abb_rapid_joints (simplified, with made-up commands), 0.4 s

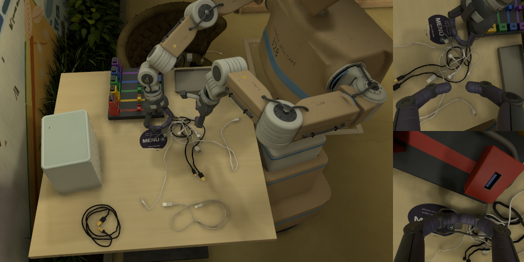R joints 95 -9 -137 36 -38 48 -27, 527 -52 3, -3 31 -95, -99 -12 0, 0, tips 0 -8 130, 0 8 131. L joints 105 12 -91 98 -70 4 -113, 417 21 137, 15 -33 -93, -38 -89 25, 22, tips 0 19 130, 0 -19 131. Torso joints 397. Base. Camera 685 730 1124, -20 -53 -82, -94 34 1
T_ROB_R: MoveAbsJ [94.5,-9.4,-137.2,35.6,-38.2,47.5,-27.3], v10, fine, tool0;
T_ROB_R: g_MoveTo 0.0;
T_ROB_R: Set_thumb [0.0,-7.7,130.0];
T_ROB_R: Set_index [0.0,7.5,130.9];
T_ROB_L: MoveAbsJ [105.2,12.5,-91.5,97.8,-69.8,3.7,-113.4], v10, fine, tool0;
T_ROB_L: g_MoveTo 21.6;
T_ROB_L: Set_thumb [0.0,19.2,129.9];
T_ROB_L: Set_index [0.0,-19.0,130.9];
Set_torso [397.0];
Set_base [0.0,0.0,0.0];

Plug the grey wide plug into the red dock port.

T_ROB_R: MoveAbsJ [101.3,-1.9,-131.4,48.7,-42.4,42.5,-28.8], v150, fine, tool0;
T_ROB_R: g_MoveTo 0.2;
T_ROB_R: Set_thumb [0.0,3.3,122.0];
T_ROB_R: Set_index [0.0,-10.5,117.9];
T_ROB_L: MoveAbsJ [98.2,14.4,-86.2,93.4,-68.1,5.3,-91.5], v80, fine, tool0;
T_ROB_L: g_MoveTo 21.8;
T_ROB_L: Set_thumb [0.0,19.4,129.9];
T_ROB_L: Set_index [0.0,-19.1,130.8];
Set_base [0.0,-0.1,0.0];
